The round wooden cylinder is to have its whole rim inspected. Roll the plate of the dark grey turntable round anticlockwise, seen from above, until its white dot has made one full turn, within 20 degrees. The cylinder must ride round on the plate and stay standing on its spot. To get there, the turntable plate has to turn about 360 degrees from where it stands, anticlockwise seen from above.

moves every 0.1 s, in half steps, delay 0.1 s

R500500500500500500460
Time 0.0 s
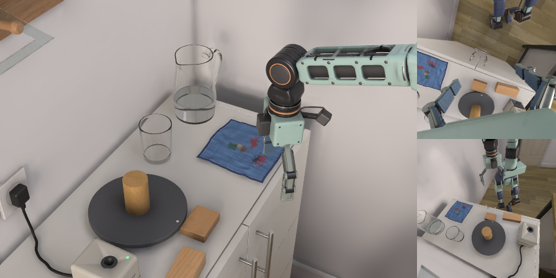C539 R537723493500600500517500401138e607631446

R494500500500502500460
R486500501500502502460
R468500503500506506460
R448502504502510508460
R426504505502512510460
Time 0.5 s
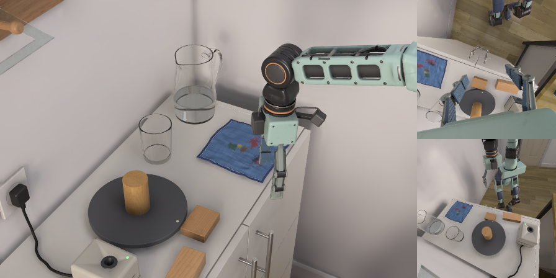C539 R530723493497600500512501401086e604633447

R408506504501516512460
R402506504503518514460
R398508503503518516460
R396512503503518518460
R398516505503518516472
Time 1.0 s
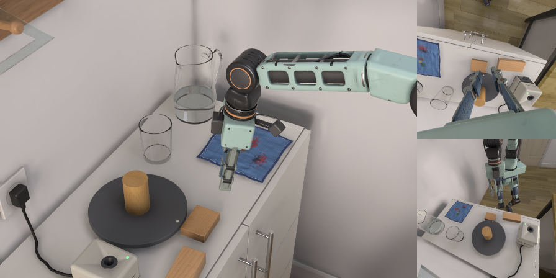C539 R503725494485599504496503400014e590640451

R400520506503518516500
R400524504503518518500
R402528504503520518500
R402530504501520518500
R404538506501518516500
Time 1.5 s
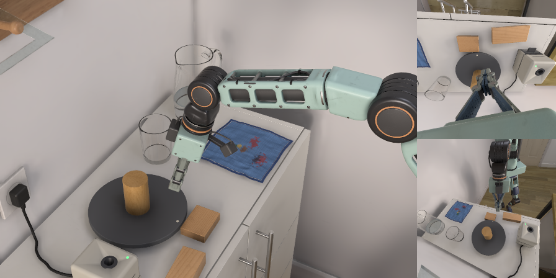C539 R479731495473596509479504402000e578648453

R408544508503518516500
R410552506503518518500
R416558506503518518500
R426566509503518516500
R433574511503518516500
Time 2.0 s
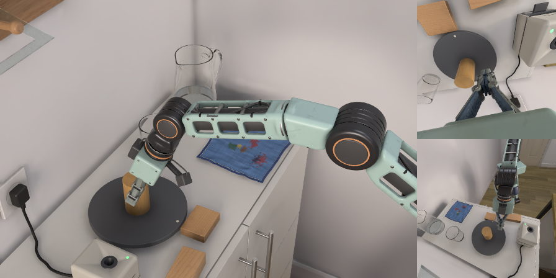C539 R452747497461591517461501408000e560667453

R448572510503512512500
R464566510
R478550507
R488532505
R494516504
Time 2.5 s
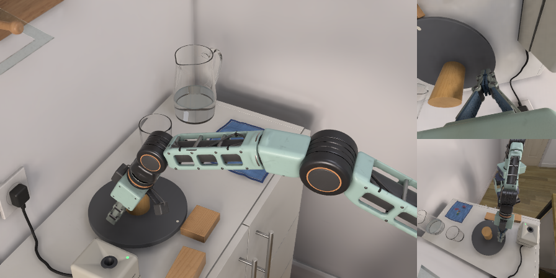C539 R443762499458588521456500410000e552680453

hold
hold
hold
R502502500
R506510502
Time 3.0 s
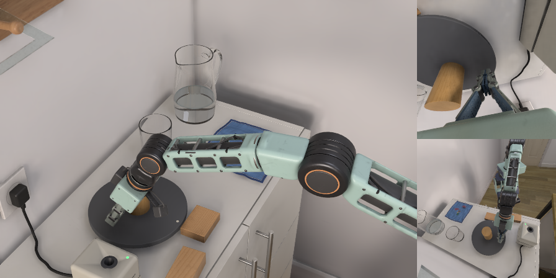C539 R443763499458588521456500410000e552681454

R508518504
R508520506
R508520506
R504516504
R502512500
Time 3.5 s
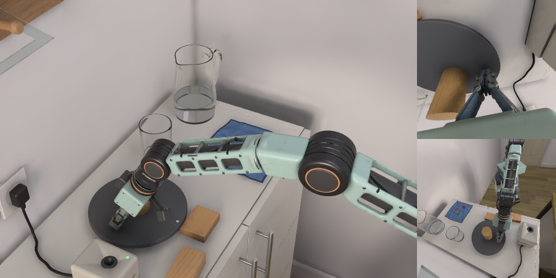C539 R445767500458588521456500410000e552680454

R508510496
R520512491
R536512490
R552512490
R566512497
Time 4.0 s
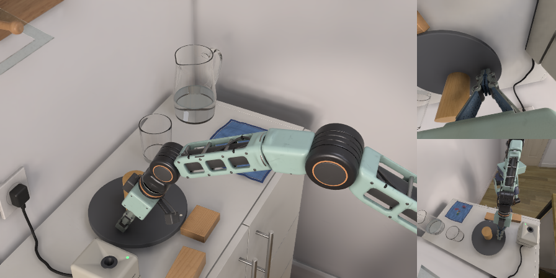C539 R450768499456588521456500410000e555675453

R574510507
R575510523
R569510535
R560512547
R550510554
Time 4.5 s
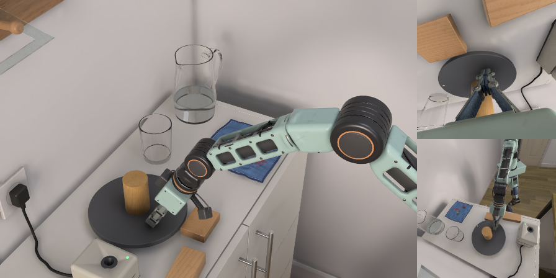C539 R468768504456587521456500410000e564662455

R539510566
R525512571
R511510575
R497510572
R483510571
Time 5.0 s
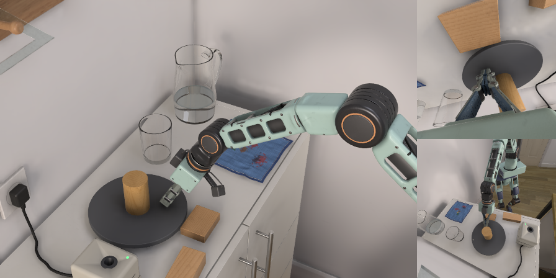C539 R474768522457588521457500410000e569663467

R471510567
R464512554
R464512542
R473512529
R483512517
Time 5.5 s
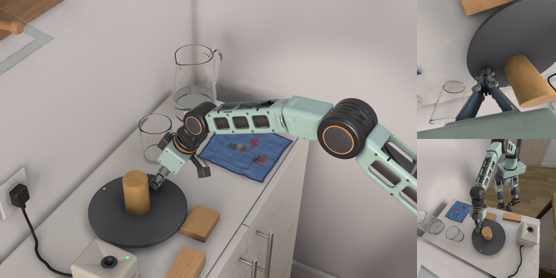C539 R465768536457588520457500410000e564677475

R494512510
hold
hold
R504508502
R504498504
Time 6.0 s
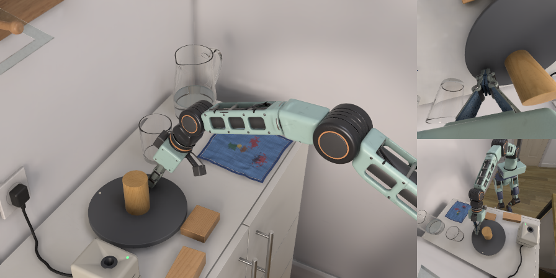C539 R463768537457588521456500410000e563681476

R504486502
R510482494
R523484485
R541486468
R552488448
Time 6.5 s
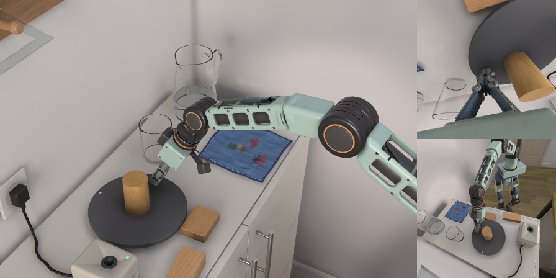C539 R467765535458588521456500410000e565676475

R547488426
R532492411
R510496402
R486498403
R460502412
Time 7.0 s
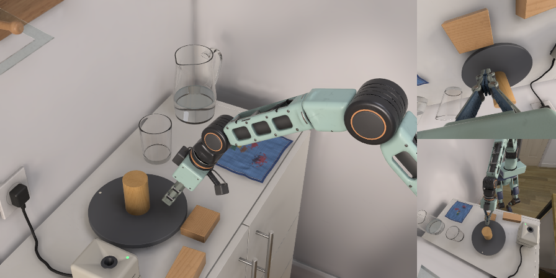C539 R475762513457588521456500410000e572658463

R439504427
R422506447
R411508466
R410510490
R418512508
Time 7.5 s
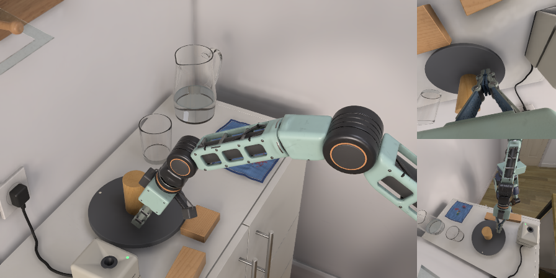C539 R454764498458588521456500410000e558669452

R441512515
R463512514
R484514509
R496520504
R508518496
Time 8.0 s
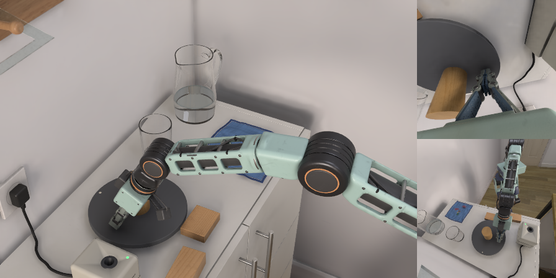C539 R444768500458588521456500410000e552681455

R518510493
R534510490
R553510488
R568512495
R574512507
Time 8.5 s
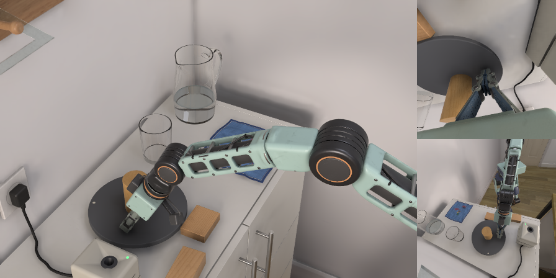C539 R453768498457588521456500410000e556673453

R573512521
R571512533
R562510547
R554510556
R539510564
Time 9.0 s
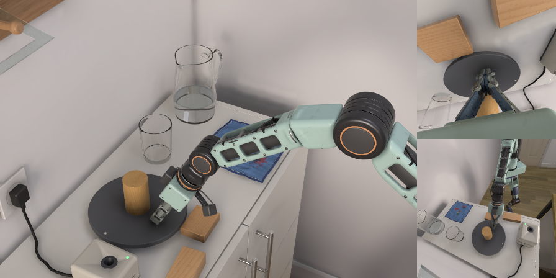C539 R470768507457588521456500410000e566661457

R529510569
R515510575
R499512574
R483512571
R473510567
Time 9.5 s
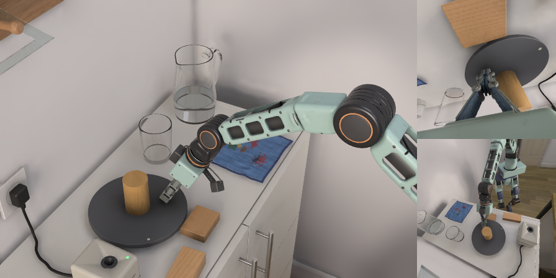C539 R472768527457588521456500410000e568667471

R463510556
R462512544
R471512529
R483510517
R494498510
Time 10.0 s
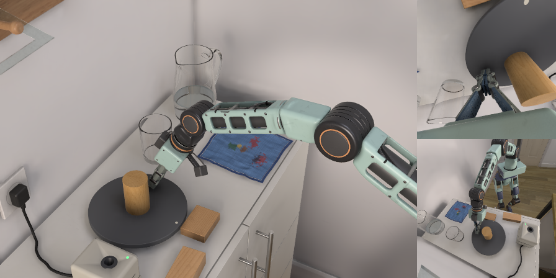C539 R463768537457588520457500410000e563681476

R504482504
R512452495
R521424485
R531414475
R539414470
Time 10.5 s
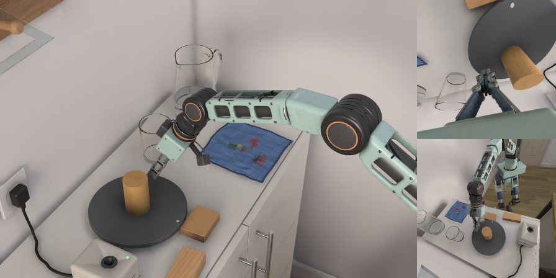C539 R466756535457588521456500410000e566674474

R544420466
R544432466
R533454475
R519472485
R508490494
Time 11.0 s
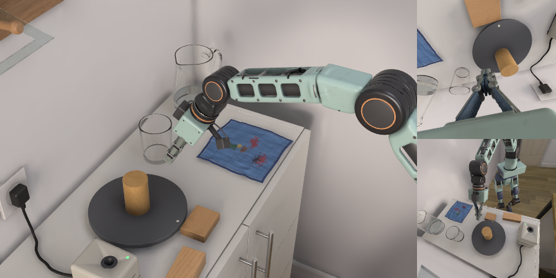C539 R477738528457588521456500410000e577655466

hold
R500500500
hold
R500500498500500500540
R502496496500500500540
R506490490500500500540
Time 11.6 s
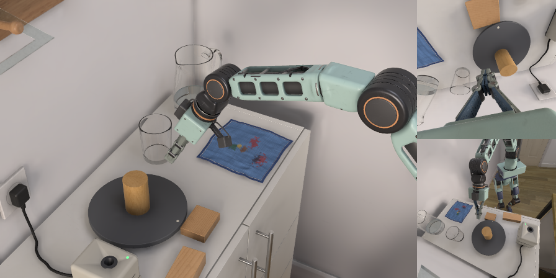C539 R477738527458588521456500410000e578653466

R513482483500500500540
R519476475500500500540
R523472469500500500540
R525470467500500500540
R523468469500500498540
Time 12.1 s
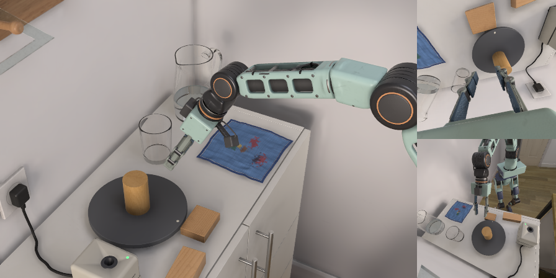C539 R481732521457588521456500410057e583648461

R523470469498500498540
R523472469498500500540
R521474471500500500538
R515480479
R509488488
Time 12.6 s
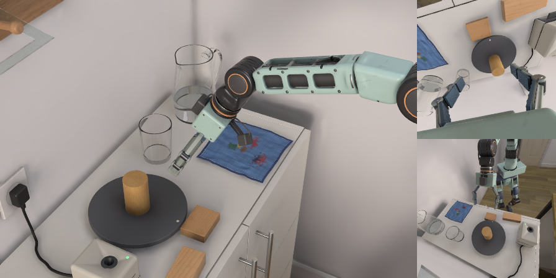C539 R488724513457588521456500410128e590640454

R504496494
hold
hold
hold
hold
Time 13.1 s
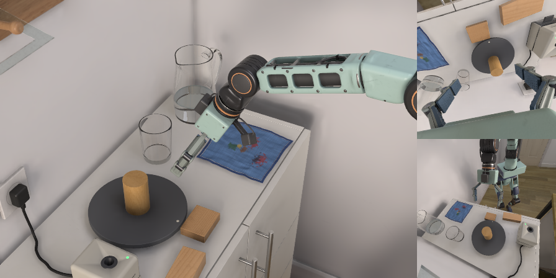C539 R489723511458588521456500410138e592639453

hold
hold
hold
hold
hold
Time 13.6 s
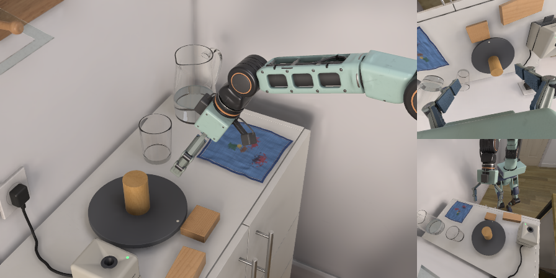C539 R489723511458588521456500410138e592639453

done
